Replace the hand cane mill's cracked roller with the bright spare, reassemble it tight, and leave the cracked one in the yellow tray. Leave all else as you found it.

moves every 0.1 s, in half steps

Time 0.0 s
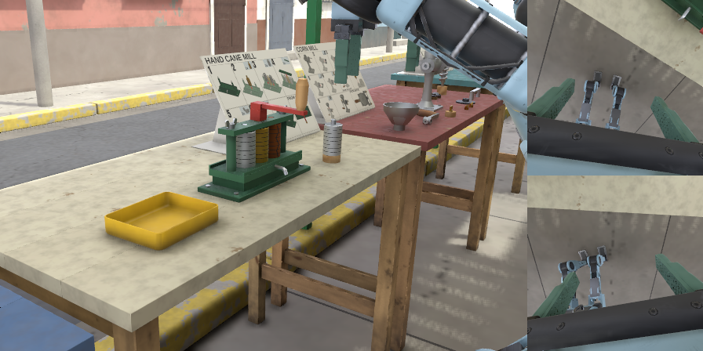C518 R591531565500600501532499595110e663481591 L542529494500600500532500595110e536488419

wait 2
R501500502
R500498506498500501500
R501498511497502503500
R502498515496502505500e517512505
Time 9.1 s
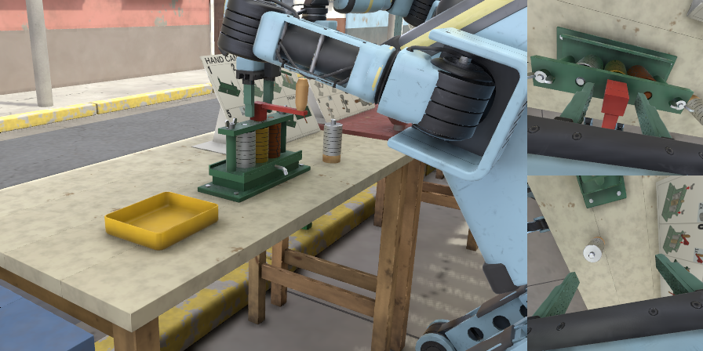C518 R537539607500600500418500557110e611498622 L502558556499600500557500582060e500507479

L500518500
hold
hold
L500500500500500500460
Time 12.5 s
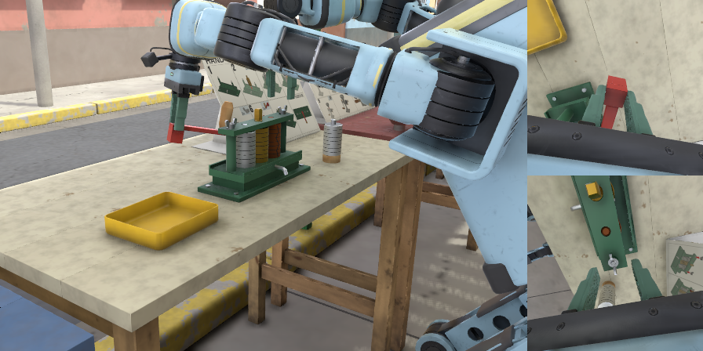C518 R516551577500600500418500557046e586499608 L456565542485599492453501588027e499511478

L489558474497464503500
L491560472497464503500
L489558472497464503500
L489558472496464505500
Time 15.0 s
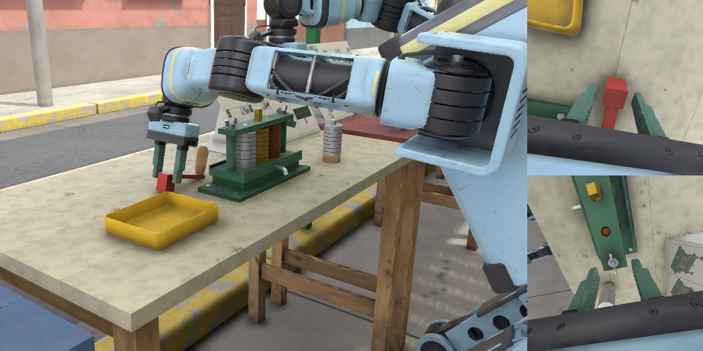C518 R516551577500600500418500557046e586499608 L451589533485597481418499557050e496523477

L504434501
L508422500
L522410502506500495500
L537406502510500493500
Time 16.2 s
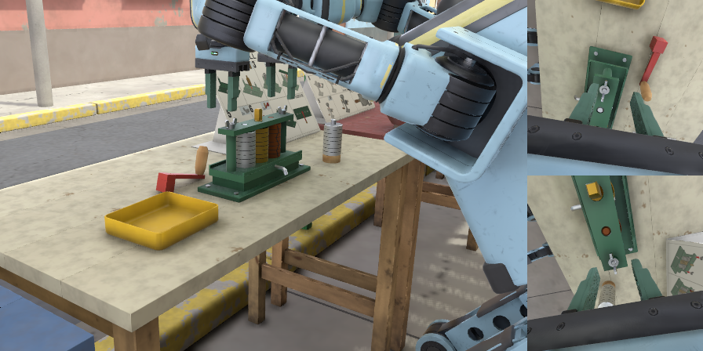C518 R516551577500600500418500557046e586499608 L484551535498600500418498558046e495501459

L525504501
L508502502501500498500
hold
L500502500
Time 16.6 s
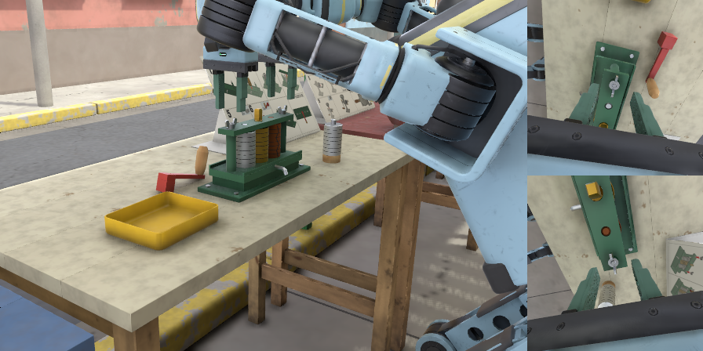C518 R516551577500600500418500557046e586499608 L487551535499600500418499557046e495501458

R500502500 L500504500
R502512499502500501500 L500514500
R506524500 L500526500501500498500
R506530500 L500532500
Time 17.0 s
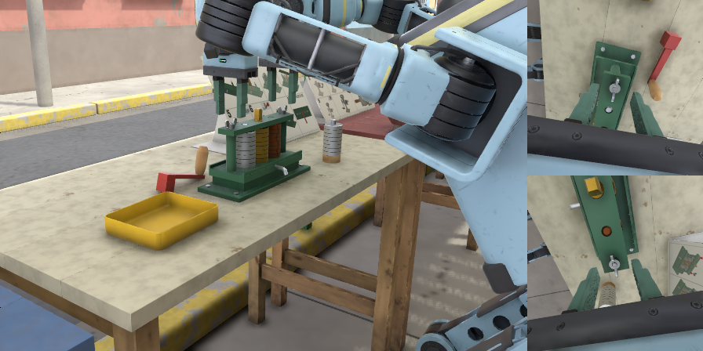C518 R517554577500600501418500557046e587500609 L487555535500600501418500557046e494502458

R502532501 L500530500
R502528501 L502528501
R502524499500498500500 L502524501
R500514500 L500514500
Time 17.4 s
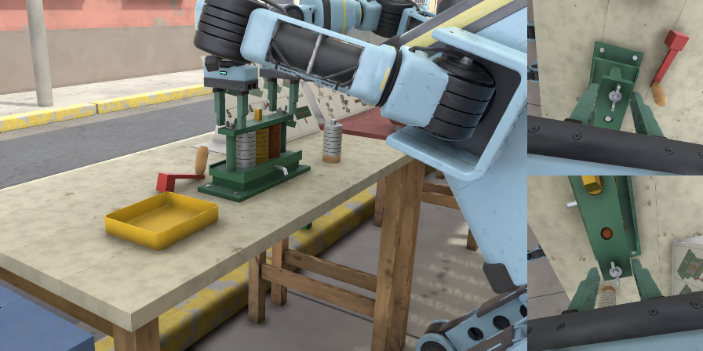C518 R517560577500600501417500556046e586503610 L487560535500600501418500557046e493505458

hold
hold
R500500500500500500461 L500500500500500500461
hold
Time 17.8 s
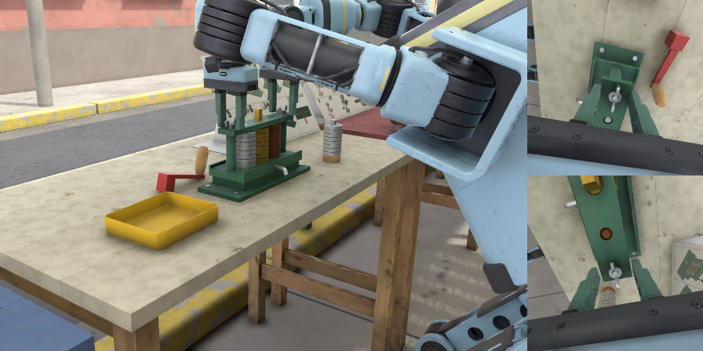C518 R517560577500600501417499556040e586503610 L487561535500600501418500557032e493506458

hold
hold
hold
hold
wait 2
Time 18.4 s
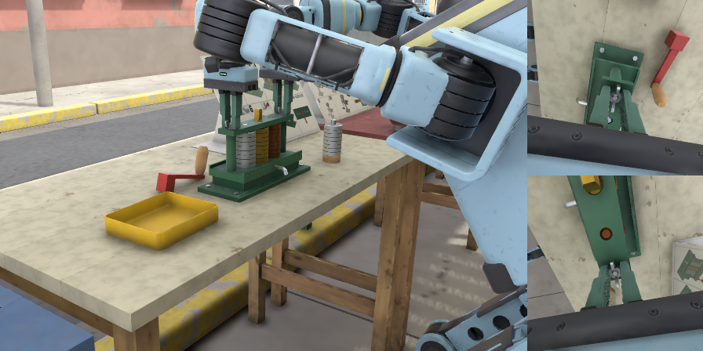C518 R517560577500600501417499556016e586503610 L487561535500600500418500557016e493506458

R500500500500454500500e500500500 L498500499500454500500
R500500500500408500500 L498500499500408500500
R500500500500394500500 L500500500500394500500e506480500
R500500500500392500500e501512504 L500500500500392500500
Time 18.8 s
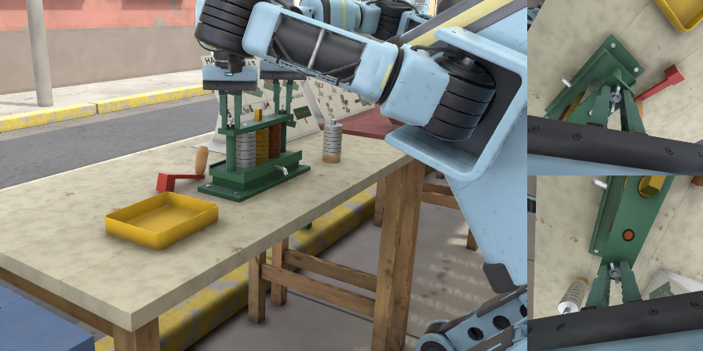C518 R517560577500600501400500494016e586505611 L487561535500600501400500495016e494503458

R500500500500392500500 L500500500498392499500
R500500500499400502500 L500500500498400499500
R500500500499438502500e499504502 L500500500500436500500
R500500500500478500530 L500500500500478500530
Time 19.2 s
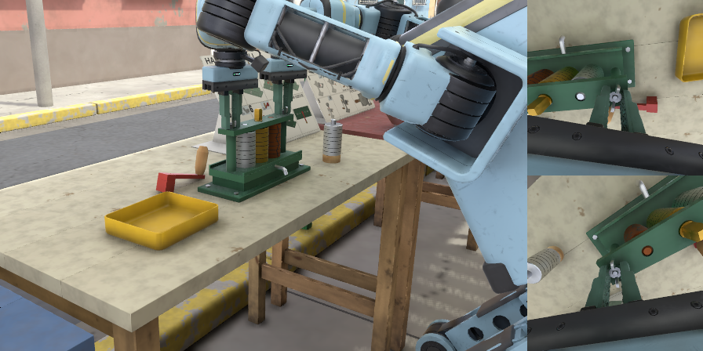C518 R517560577500600501420500440016e586508612 L487561535500600501420500440016e495500458

hold
hold
L500500500500500500500
hold
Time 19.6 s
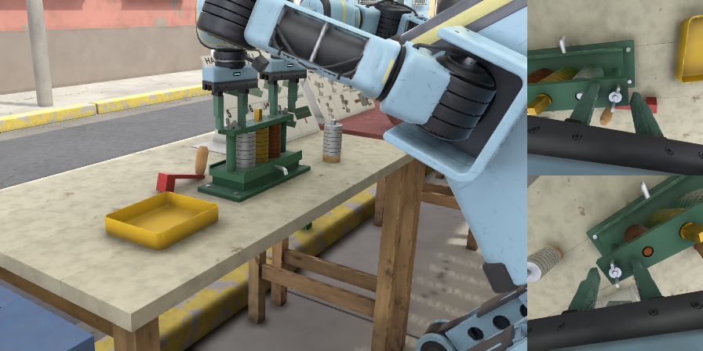C518 R517560577500600501420500439046e586507611 L487561535500600501420500440046e495500458

hold
R502500499500502500500 L502498499500502500500
R519496493500508500500 L519496491500508500500
R535492487500516500500 L536492485500516500500
R540492491500520500500 L540494491500520500500
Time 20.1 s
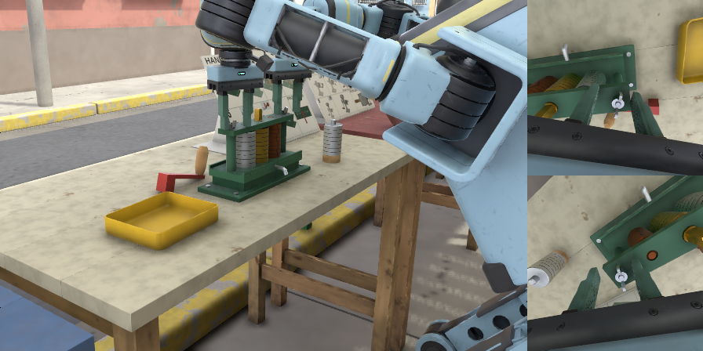C518 R520560576500600501418500443046e588506613 L490561534500600501417500444046e495499456

R535496500500520500500 L536498498500520500500
R530500511500520500500 L531500509500520500500
R525502520500520500500 L525500520500520500500
R512500537500520500500 L514498537501520498500
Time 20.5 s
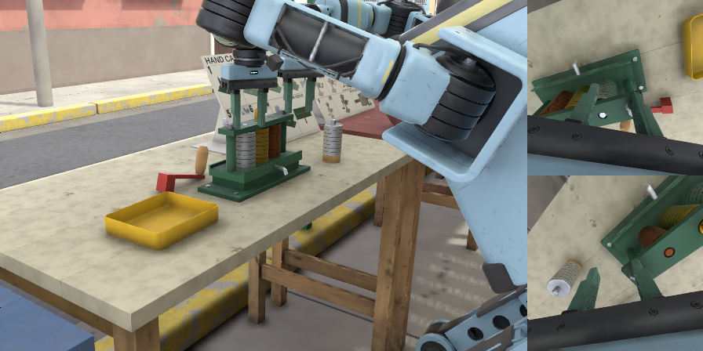C518 R528559577499600501409499458046e594506617 L497560535499600501409500459046e495499458

R494500548501520498500e511496505 L496498549501520498500
R480500540501520498500 L482500539500520500500
R473500521500520500500 L473502521500520500500
R467502499500520500500 L467502499500520500500
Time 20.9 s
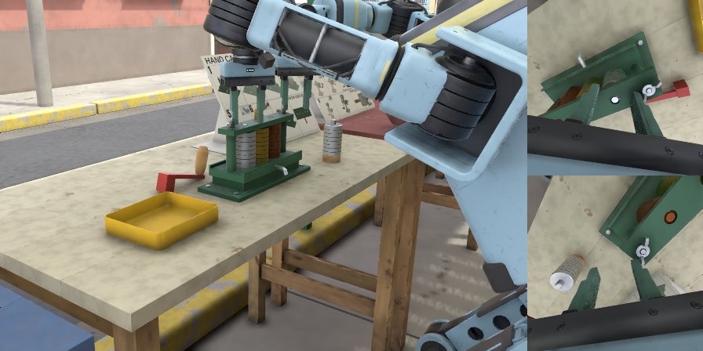C518 R525559585500600501404500473046e594506617 L495560543500600500404500474045e496501465

R466500482500520500500 L463500483502520501500
R474500467500520500500 L470500466502520501500
R486500454500520500500 L484500454500518500500
R501500448500520500500 L500500450499518502500e493490452
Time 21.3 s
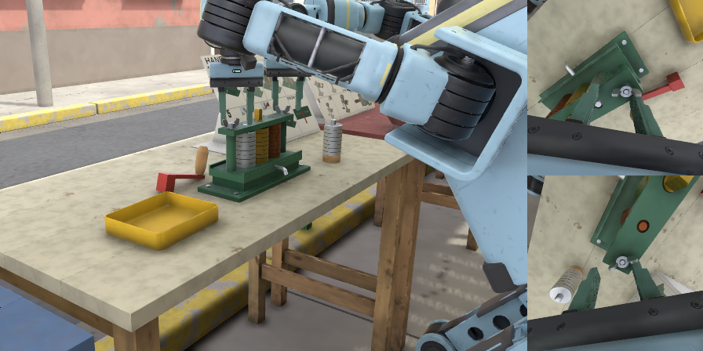C518 R520559579500600501401500488046e588505613 L490560536500600501401501489045e494502459

R515500450500518500500 L512500451499520502500
R529498465499518502500e512486503 L529498465500520500500
R537498486499520502500e524482511 L540498485498520499500
R536500506500520500500e527492516 L536498504498520499500
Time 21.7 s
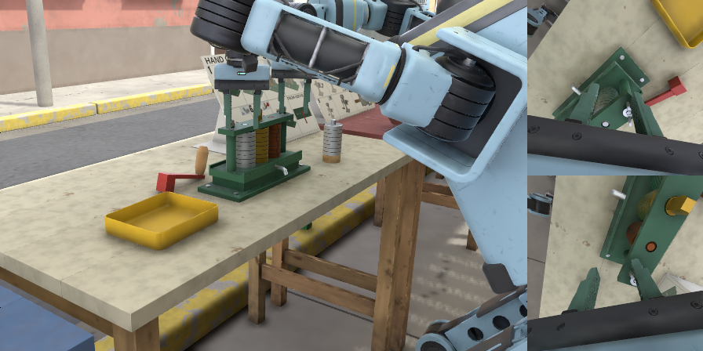C518 R525559571499600501400499503046e590503613 L495560529500600501400499504046e493501452

R526500518501520498500e523498515 L528498519500520500500
R515498536500520500500 L517500536501520498500
R505500547500520500500 L505500547501520498500
R488500542500520500500 L490500541500520500500
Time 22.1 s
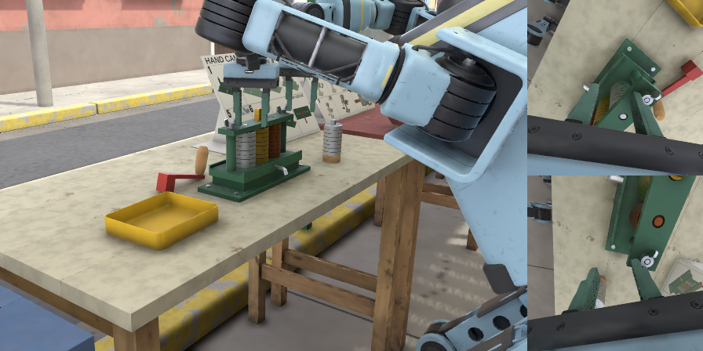C518 R528559578499600501402499518046e595503616 L498559535500600501402500519046e494501458

R474502524500520500500 L474500524500520500500
R465500504501520498500 L463500504500520500500
R463500491501520498500 L463500491500520500500
R465502469500520500500e467490471 L463502470502518501500
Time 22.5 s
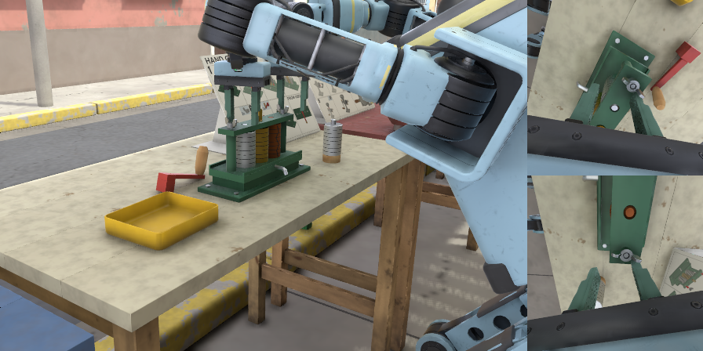C518 R523559580500600501405500531045e591503614 L493559538500600500405500532045e494503460

R471502448499520502500 L469502449502518501500
R487500446499518502500 L485502446500520500500
R504498457502518501500 L504500457500520500500
R522498473500520500500 L522498473499520502500
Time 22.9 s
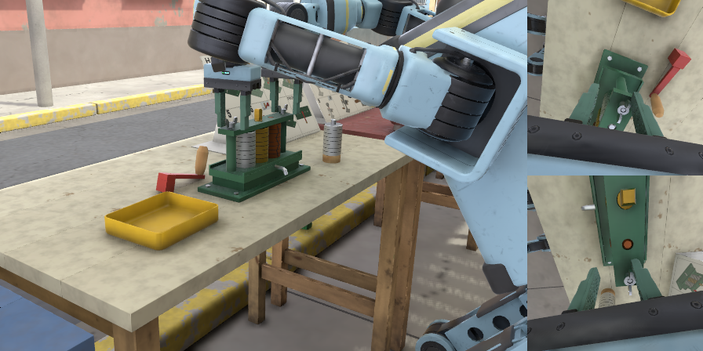C518 R519559570500600501412499547046e586501609 L489560528500600501412500548046e492505450

R532498484500520500500 L532498482498520501500
R537498502500520500500 L537498502498520499500e503492505
R535498523500520500500 L537500523500520500500e505492524
R525500535498520499500 L528500533500520500500
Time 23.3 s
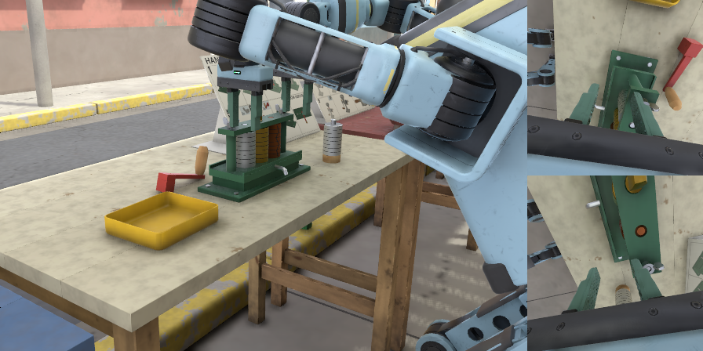C518 R526559570499600501420498560046e590500612 L496559528499600501420499561046e492503451

R514500537499520498500 L515500536501520498500
R490500535500520500500e505498504 L490498533501520498500
R469500526502520501500e490494491 L471500527500520500500
R461502512500520500500 L461500512502520501500
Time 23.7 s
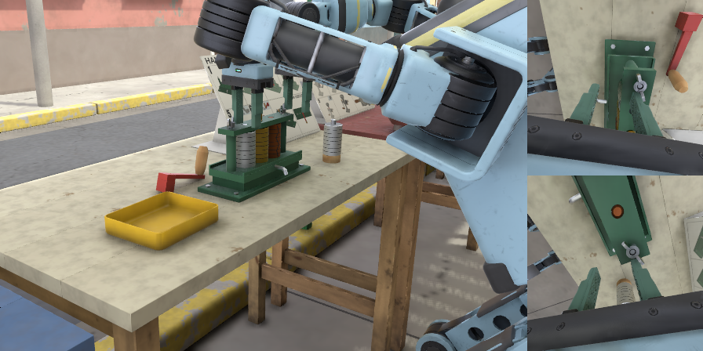C518 R525558577500600501430499571045e592500613 L495559534500600500431500572045e493504457

R460502495500520500500 L457500496502520501500
R459500476500520500500 L455500476500518500500
R459500461500520500500 L459502463500518500500
R477500456500518500500 L477502458500520500500
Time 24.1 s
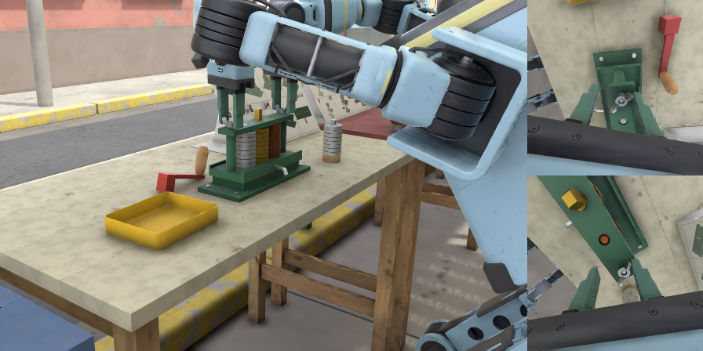C518 R517559573500600501442499582046e585500607 L486559530500600501442499582046e492506453

R500500458499518502500 L502500459500520500500
R515498469499520502500 L515498469499518502500
R525498478500520500500e510484501 L525498480499520502500
R538498499500518500500e525482514 L538498499500520500500
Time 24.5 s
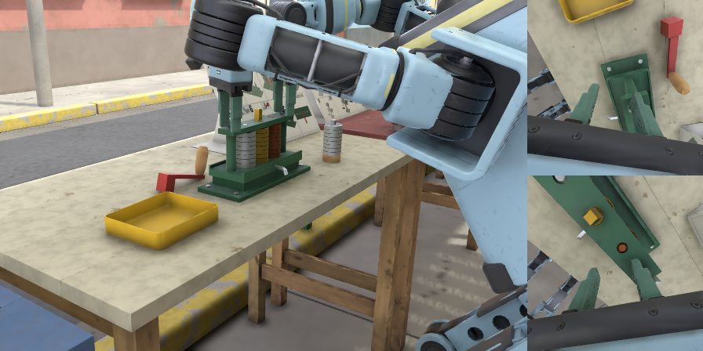C518 R519559566500600501455499589046e584498605 L488559524499600501456499590046e491507446

R547498518500520500500 L549498517498520499500
R533500530500520500500 L537500530498520499500
R513500535500520500500 L515500534501520498500
R490500533500520500500 L490500533501520498500e504498528
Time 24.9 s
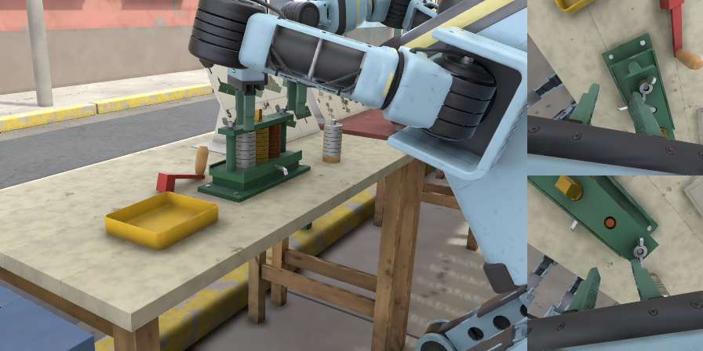C518 R525558571499600501469499595045e590497610 L495559529500600501469499595045e492507451

R477500529501520498500 L477500529500520500500
R459500519501520498500 L459500519500520500500
R444502505500520500500 L444500505500520500500
R447502489499520502500 L446500491502520501500
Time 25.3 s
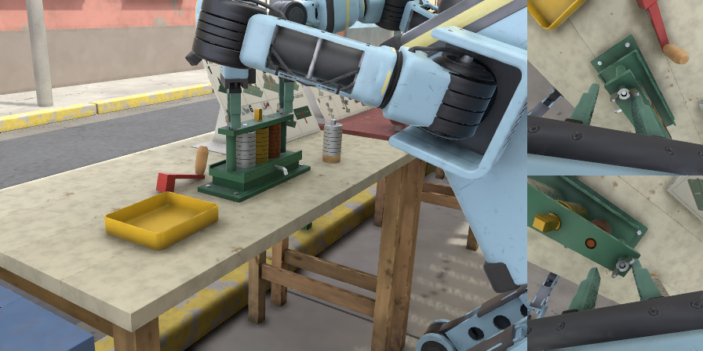C518 R518558575500600501484499599046e586498607 L487559532500600500485500599046e492508455

R463500485499520502500 L462502487502518501500
R493498502502518501500 L494500505500518500500
R518500524502518501500e519490512 L520498525500520500500
R526504526500520500500e526490518 L526502526499520502500
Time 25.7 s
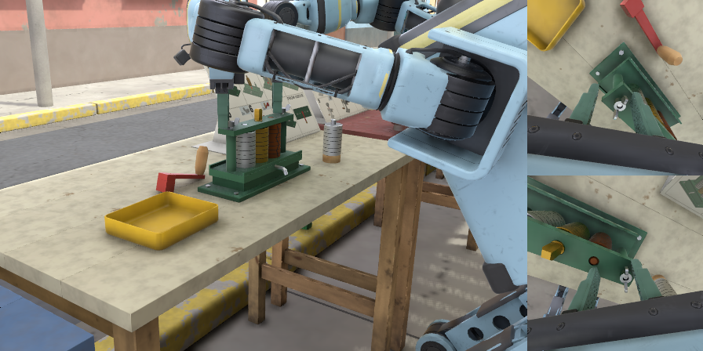C518 R514558574500600501497499600046e584497606 L484559532501600501498499600046e492509456

R519506514500520500500e519496514 L519506512499518502500
R510504503500512500500e510498507 L510506503500512500500
hold
hold
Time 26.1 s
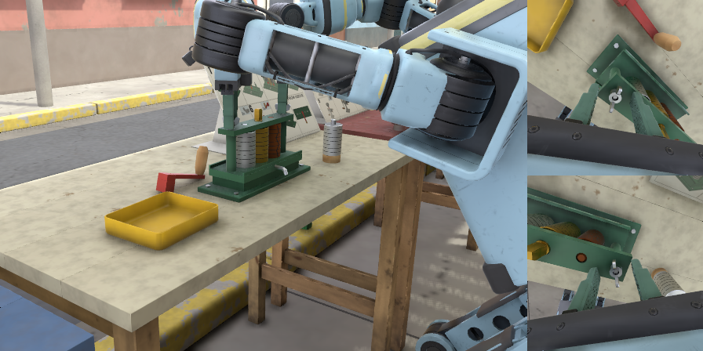C518 R517559577500600501508499600046e587497608 L487560535500600500509500600046e492509458

hold
R500500500500500500462 L500500500500500500462
hold
hold
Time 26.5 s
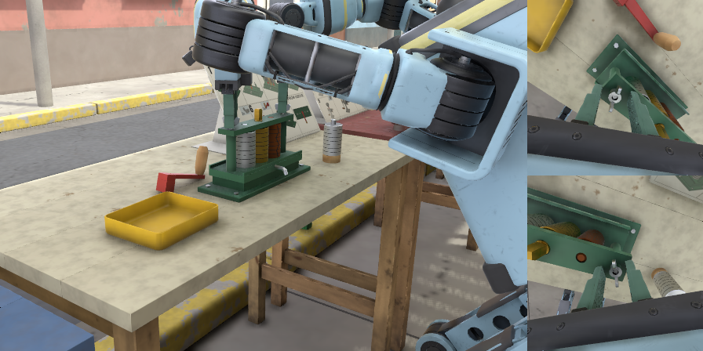C518 R517559577500600501508499600023e587497608 L487560535500600500509500600030e492509458

hold
hold
hold
R498500499500476500500 L500500500500476500500
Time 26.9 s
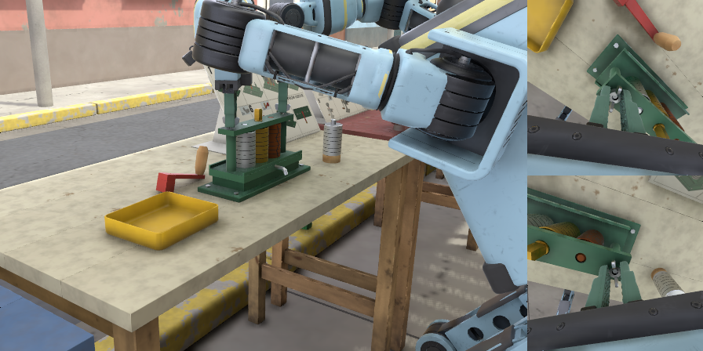C518 R517559577500600501508499600016e587497608 L487560535500600500509500600015e492509458

R498500499500432500500 L500500500500432500500e502490499
R498500499500404500500e502516509 L500500500500404500500
R500500500500396500500 L500500500500396500500
R500500500500396500500e498514506 L500500500500394500500
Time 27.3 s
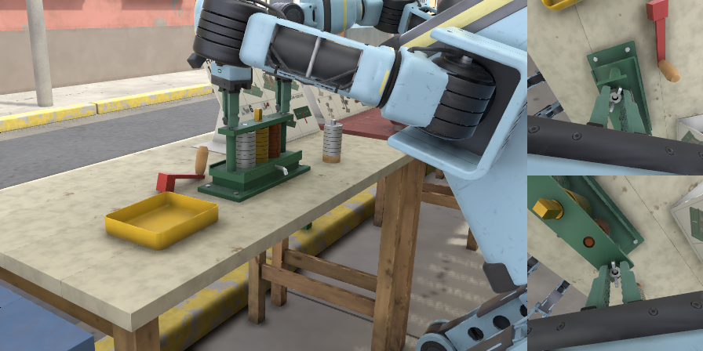C518 R517559577500600501448499585016e587500609 L487560535500600501448499585015e493507458

R500500500500396500500 L500500500500394500500
R500500500500396500500 L500500500500394500500e506482502
R500500500500396500500e497512503 L500500500500394500500
R500500500500420500500 L500498500500420500500
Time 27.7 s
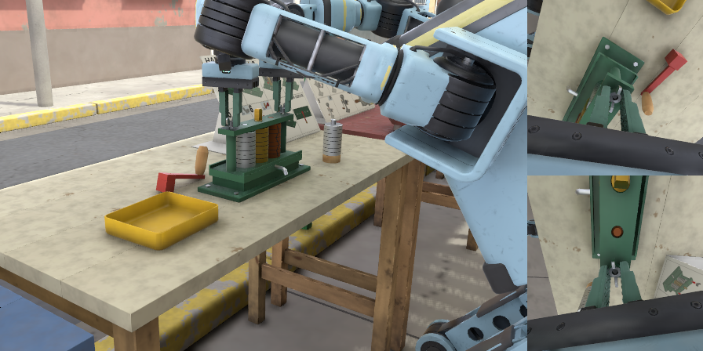C518 R517559577499600501402499522016e586503610 L487560535500600501402499521015e494503458

R500498500500462500500 L500498500501462498500
R500496500 L500496500
L500494500500498500500
R500496500
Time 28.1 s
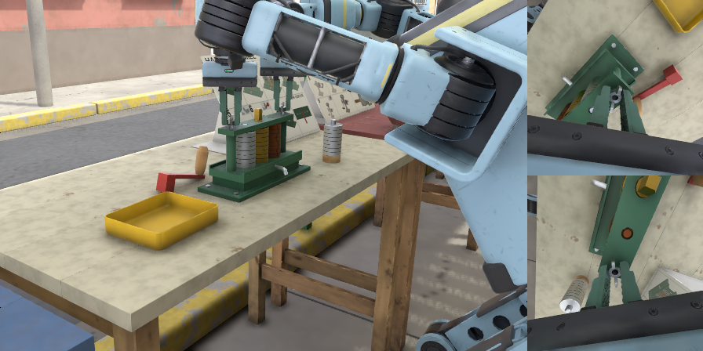C518 R517558577499600501400499505016e586504611 L487559535500600501400500503015e494502458

R500498500 L500498500
hold
hold
R500478500 L500478500
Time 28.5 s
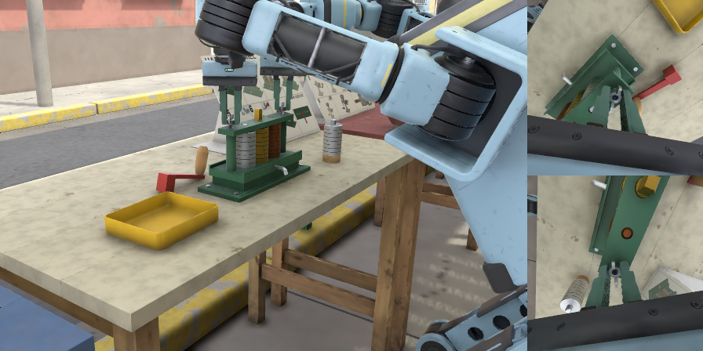C518 R517558577500600501400500506016e586504611 L487558535500600501400500503015e494502458

R503460503 L497462497500502500500
R514468523500508500500 L478476483500506500500
R524494547498520499500 L458508467498512499500
R531530559498528499500e540508533 L445540459498516499500
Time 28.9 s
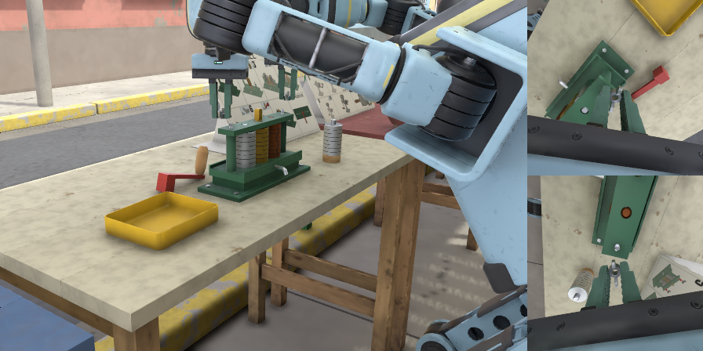C518 R521553584499600500401499516016e590502613 L481556530500600501401500510015e494502455

R534562562501532498500 L443566458500518500500
R529584550501534498500 L452586465500520500500
R521598535500536500500 L464596473500520500500
R518604530500536500500e517542522 L469600476500518500500e491544487
